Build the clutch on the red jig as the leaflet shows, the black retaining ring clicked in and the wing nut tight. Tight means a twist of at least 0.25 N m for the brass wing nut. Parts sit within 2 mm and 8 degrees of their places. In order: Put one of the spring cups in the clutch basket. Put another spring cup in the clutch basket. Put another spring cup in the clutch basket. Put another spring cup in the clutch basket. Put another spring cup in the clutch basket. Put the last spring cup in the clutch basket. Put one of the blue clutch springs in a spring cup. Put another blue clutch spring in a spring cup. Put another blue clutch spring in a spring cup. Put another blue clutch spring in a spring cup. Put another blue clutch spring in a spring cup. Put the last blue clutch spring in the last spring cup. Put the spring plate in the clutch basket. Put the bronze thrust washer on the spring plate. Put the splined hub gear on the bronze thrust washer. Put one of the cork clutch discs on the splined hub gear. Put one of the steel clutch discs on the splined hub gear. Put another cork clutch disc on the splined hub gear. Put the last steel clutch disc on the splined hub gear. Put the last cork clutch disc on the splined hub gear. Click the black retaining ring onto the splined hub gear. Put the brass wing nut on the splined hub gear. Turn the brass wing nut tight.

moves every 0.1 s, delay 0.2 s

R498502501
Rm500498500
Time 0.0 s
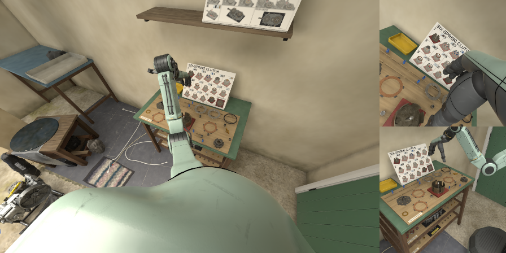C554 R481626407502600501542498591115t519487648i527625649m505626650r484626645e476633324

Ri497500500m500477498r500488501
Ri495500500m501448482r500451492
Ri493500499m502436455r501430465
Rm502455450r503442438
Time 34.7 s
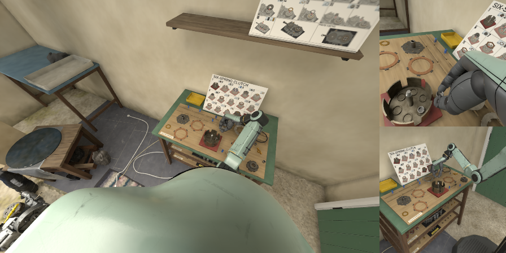C553 R555677371462592487475503597006t519541649i521572651m507561608r484556598e539653292

R465508488499508501500
R474516492499505502500
R484518496500503502500
R493512500500501501500
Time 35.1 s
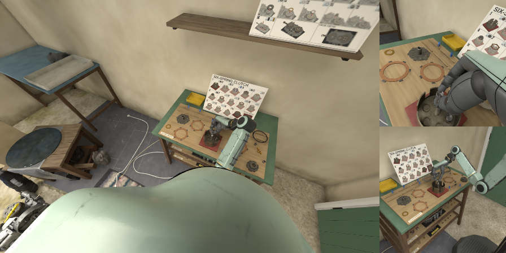C553 R538675364461592493488503599006t519541649i521572651m507562608r484556598e527662280

R499506502
hold
hold
R500502502
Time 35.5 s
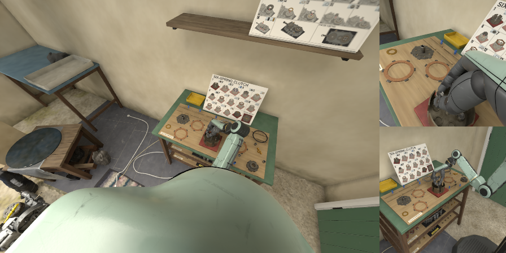C553 R533679363460591494491503600006t519541649i521572651m507562608r484556598e523663275

hold
Rm500491500r502492500
Rm500503507r500503507
Rm499508510r500507510
Rm500509510r500507510
Rm500510509r500508509
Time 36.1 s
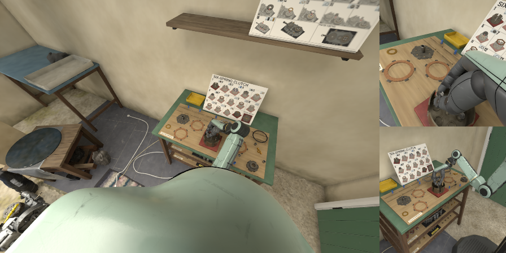C553 R533679363460591493491503600004t519541649i521572651m507557610r485552600e523663275

Rm500511509r500509509
Rm500512508r500510508
Rm500513507r500511508
Rm500513507r499512507
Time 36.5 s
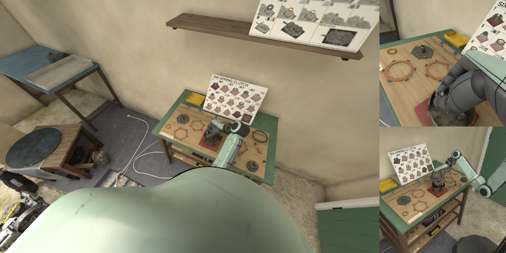C553 R533679363460591493491503600012t519541649i521572651m506572624r484565614e523663275

Rm500514506r499512507
Rm500515505r499513506
Rm500515504r499514505
Rm500516503r499514504
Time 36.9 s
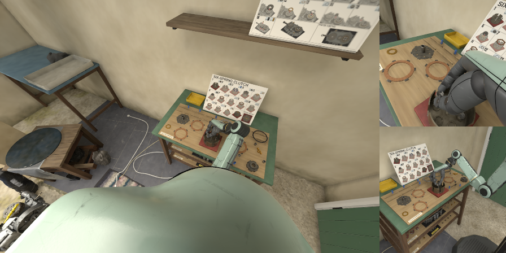C553 R533679363460591493491503600020t519541649i521572651m506589633r484580624e523663275

hold
hold
R501503503
hold
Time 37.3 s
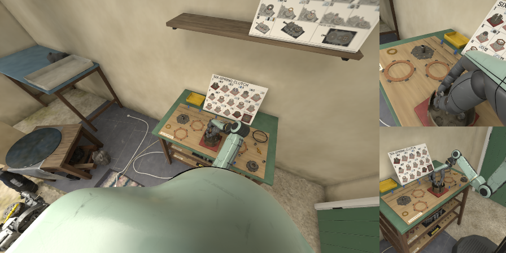C553 R533679363460591493491503600029t519541649i521572651m506606638r483595630e523663275

hold
hold
Rm499496504r502493504
Rm499506503r502497504
Rm500517500r500510502
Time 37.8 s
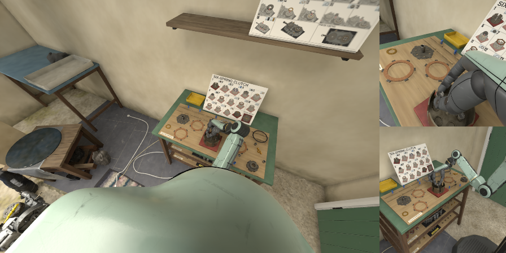C553 R533679363460591493491503600030t519541649i521572651m506609638r483597630e523663276

Rm501517500r499516502
Rm501517498r498516501
Rm500517497r498516499
Rm500516496r498517498
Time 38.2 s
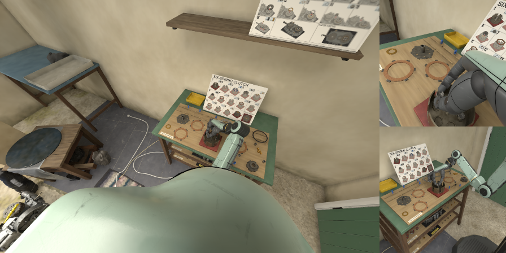C553 R533679363460591493491503600036t519541649i521572651m506620640r484601634e523663276

Rm500512498r499517497
Rm500508499r499515497
Rm500506500r499512498
hold
